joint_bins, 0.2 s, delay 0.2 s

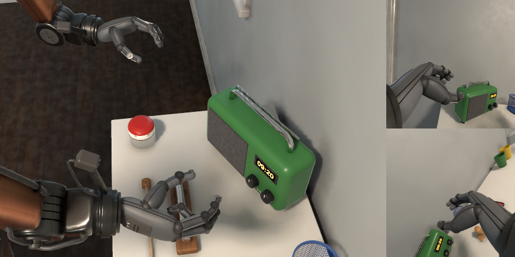R joints -13 38 -5 127 14 -65 78, 576 -90 290, 81 58 -7, 55 -80 -22, 39, tips 13 14 105, 20 65 105, 5 66 105, -8 34 55. L joints 35 37 -7 115 -64 -71 65, 520 311 236, 57 -74 -36, -80 -42 -42, 43, tips 13 -14 104, 18 -68 105, 3 -70 105, -10 -70 102. Torso joints 154. Camera 522 -438 801, 9 67 -74, 99 -13 -1

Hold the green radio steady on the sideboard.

127 149 131 109 137 129 133 132 128 128 128 128 128 128 128 128 128 128 128 128 117 130 127 123 137 139 102 153 128 128 128 128 128 128 128 128 128 128 128 128 128
